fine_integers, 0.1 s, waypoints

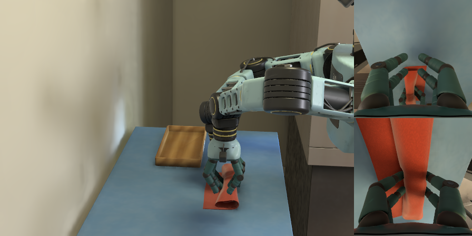R 394 -54 27, -23 0 -97, -97 2 23, 31, tips 19 -22 131, 19 25 131, -19 26 132, -19 -23 131. L 405 152 106, 0 0 -100, 100 -1 0, 20, tips 18 18 131, 19 -18 131, -19 -18 131, -19 18 131. Base. Camera 363 1564 754, 11 -94 -31, -99 -12 0
39406,-5355,2683,20830,-21155,-2367,3079,1870,-2238,13050,1857,2461,13147,-1857,2555,13168,-1857,-2283,13097,40492,15222,10550,-22340,-22074,16,1968,1843,1802,13097,1857,-1786,13091,-1857,-1834,13107,-1857,1807,13112,0,0,0

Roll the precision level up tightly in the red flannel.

38416,-5247,3056,19224,-19498,-5078,1685,1873,111,12187,1857,-1100,11471,-1857,-1071,11486,-1857,1089,11485,40531,15315,10509,-22389,-22018,74,1957,1842,1796,13100,1857,-1775,13096,-1857,-1858,13116,-1857,1913,13116,12,-7,-1
